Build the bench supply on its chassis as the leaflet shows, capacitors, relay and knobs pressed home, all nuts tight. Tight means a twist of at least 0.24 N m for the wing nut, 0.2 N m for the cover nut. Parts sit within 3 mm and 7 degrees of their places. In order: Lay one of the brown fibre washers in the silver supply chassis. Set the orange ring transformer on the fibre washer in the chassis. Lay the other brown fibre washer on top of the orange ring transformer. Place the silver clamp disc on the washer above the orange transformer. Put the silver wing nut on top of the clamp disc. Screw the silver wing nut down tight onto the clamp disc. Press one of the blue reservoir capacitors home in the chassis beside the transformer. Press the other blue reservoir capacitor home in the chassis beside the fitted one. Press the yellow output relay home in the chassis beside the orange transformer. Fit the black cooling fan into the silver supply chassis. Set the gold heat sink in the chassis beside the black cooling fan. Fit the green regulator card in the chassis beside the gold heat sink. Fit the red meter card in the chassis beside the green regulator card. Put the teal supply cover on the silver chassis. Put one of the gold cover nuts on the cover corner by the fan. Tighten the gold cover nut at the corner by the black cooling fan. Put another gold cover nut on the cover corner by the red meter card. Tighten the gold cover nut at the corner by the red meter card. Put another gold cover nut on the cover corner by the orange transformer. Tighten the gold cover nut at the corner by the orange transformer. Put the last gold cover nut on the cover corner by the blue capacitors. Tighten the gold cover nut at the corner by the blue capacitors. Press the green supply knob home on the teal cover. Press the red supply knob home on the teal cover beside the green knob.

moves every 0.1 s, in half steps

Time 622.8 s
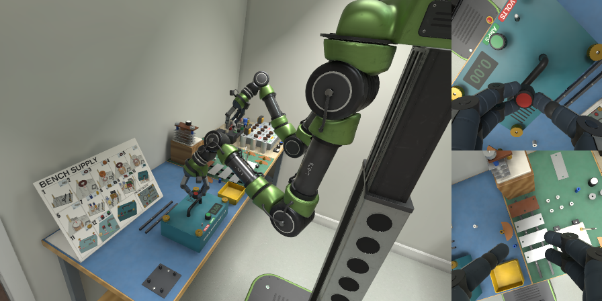C527 R516608543468593519564506576042t500470645i512529647m488529646e592616504 L484650445500600501401501484012t500515644i512485646m488486647e563620388

L549520376498514499500
L541518399501510498500
L532514424500508500500
L518508455
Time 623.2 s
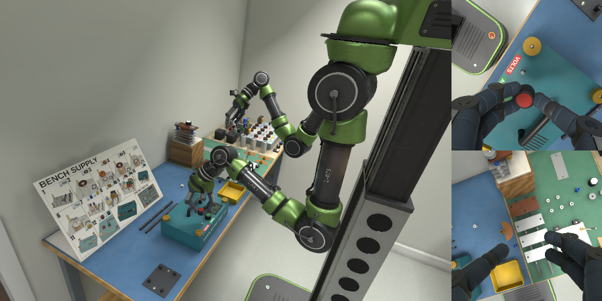C527 R516608543468593519564506576042t500470645i512529647m488529646e592616504 L492653425501600501400501492012t500515644i512485646m488486646e577620378

L510504478
hold
hold
hold
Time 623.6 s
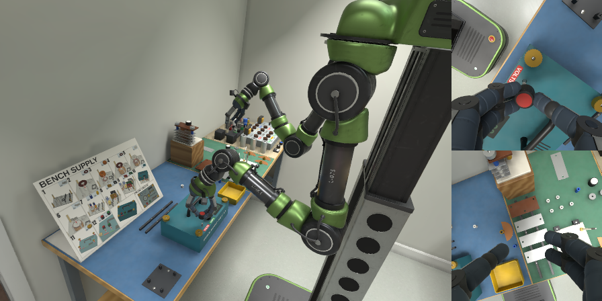C527 R516608543468593519564506576042t500470645i512529647m488529646e592616504 L493654422501600500400501493012t500515644i512485646m488486646e579619376

hold
L503512499500500496500
L503524499502500492500
L503534499504500489500
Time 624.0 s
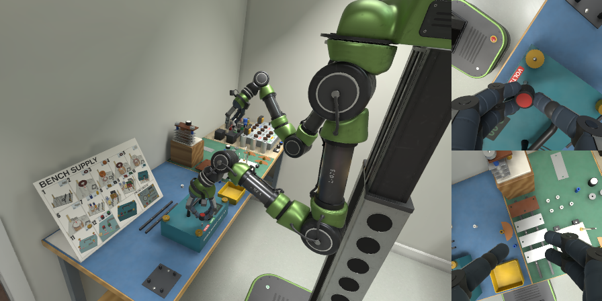C527 R516608543468593519564506576042t500470645i512529647m488529646e592616504 L493656422504600501400504493012t500515644i512485646m488486646e579620377

L503536499504500489500
L503532499
L503522499502500497500
L503516499
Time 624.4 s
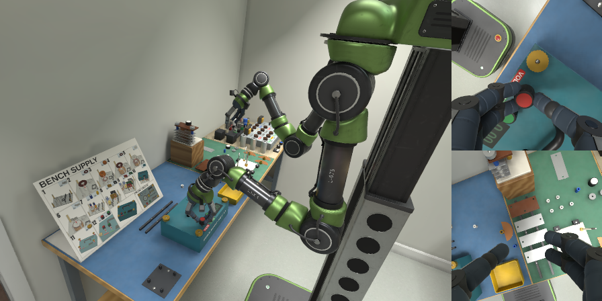C527 R516608543468593519564506576042t500470645i512529647m488529646e592616504 L493661422508600502401508493012t500515644i512485646m488486646e579620377

L503510499
hold
L503504499
hold
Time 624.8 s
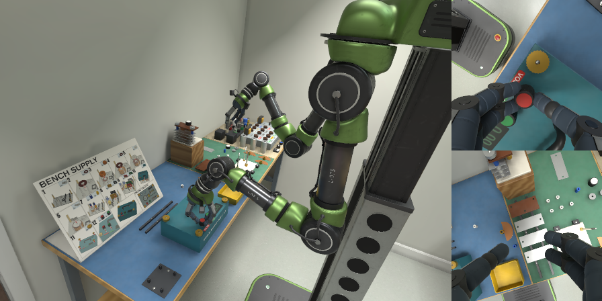C527 R516608543468593519564506576042t500470645i512529647m488529646e592616504 L493662422508600503401508493012t500515644i512485646m488486646e579620377

hold
hold
L503504499
L503510499
L503512499t500476489i500522489
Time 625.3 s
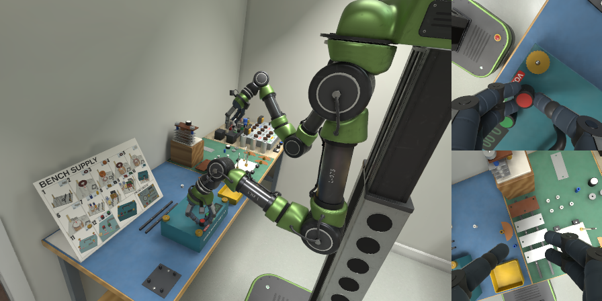C527 R516608543468593519564506576042t500470645i512529647m488529646e592616504 L493663422508600503401508493012t500515644i512485646m488486646e579620377

L503514499
L503512499
L503514499
L501516498
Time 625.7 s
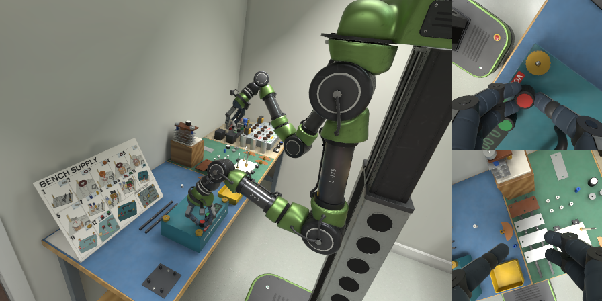C527 R516608543468593519564506576042t500470645i512529647m488529646e592616504 L493664422507600503401508493012t500515644i512485645m488486646e579619377

L501520498
L501524498
L503524499t500474486i500520492m500522490
L503524499
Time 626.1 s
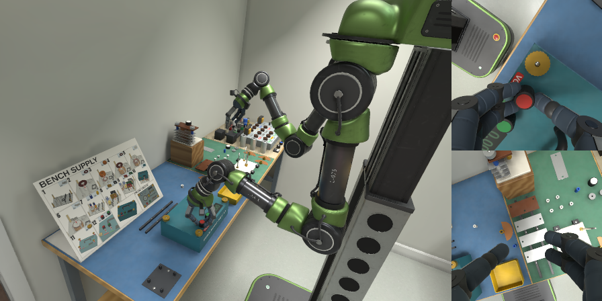C527 R516608543468593519564506576042t500470645i512529647m488529646e592616504 L493665422507600503400507493012t500514643i512485645m488486646e579619377

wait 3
L505518498
hold
L505514498
L505504498
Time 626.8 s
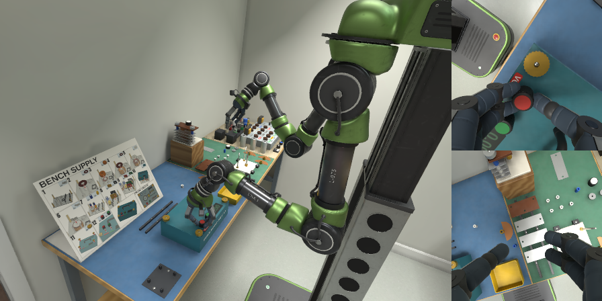C527 R516608543468593519564506576042t500470645i512529647m488529646e592616504 L493665422507600503401507493011t500513642i512484645m488486646e579620377

L505498498
L505494498
L505494498
hold
